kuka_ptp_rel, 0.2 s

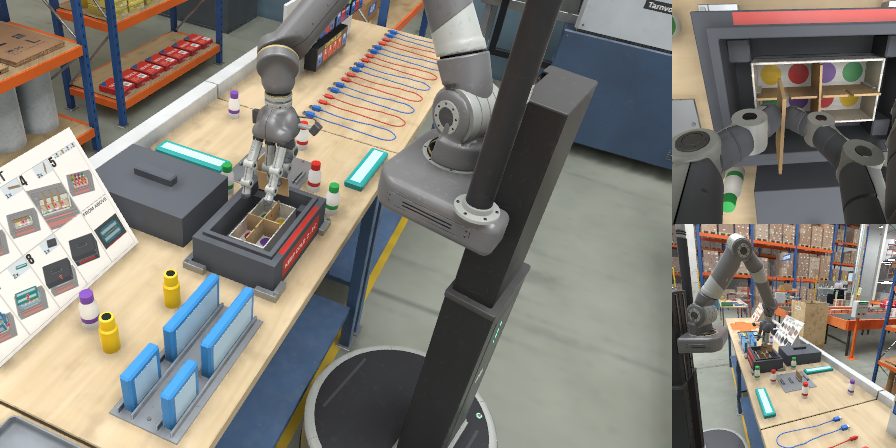R joints 21 29 51 129 -39 48 -62, 398 179 175, -12 4 -99, -15 99 6, 0, tips 0 -13 175, 30 101 174, 0 8 178, -30 94 176. Torso joints 904. Base. Camera -308 1117 965, 39 -69 -61, -81 -57 12

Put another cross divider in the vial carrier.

PTP_REL {A1 -2.84, A2 2.57, A3 -1.90, A4 0.27, A5 -2.26, A6 -2.01, A7 0.92}
